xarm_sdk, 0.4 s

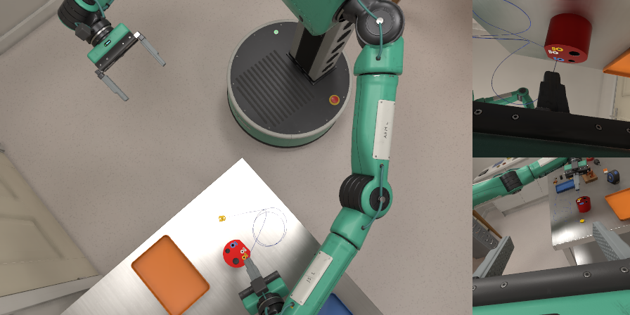R 592 3 1159, -11 95 -28, 98 6 -18, 110. L 655 502 955, -14 -77 -62, 99 -13 -7, 0. Camera 651 441 2121, -12 -16 -98, -79 61 0
right.set_servo_cartesian([592.5, 3.4, 1159.0, -146.9, -70.3, 62.0])
right.set_gripper_position(850)
left.set_servo_cartesian([655.0, 502.0, 954.6, -173.6, 51.6, 87.8])
left.set_gripper_position(0)

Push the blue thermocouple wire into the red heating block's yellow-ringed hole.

right.set_servo_cartesian([592.7, 3.3, 1158.9, -147.0, -70.3, 62.1])
left.set_servo_cartesian([655.4, 501.5, 952.4, -172.3, 49.2, 88.7])
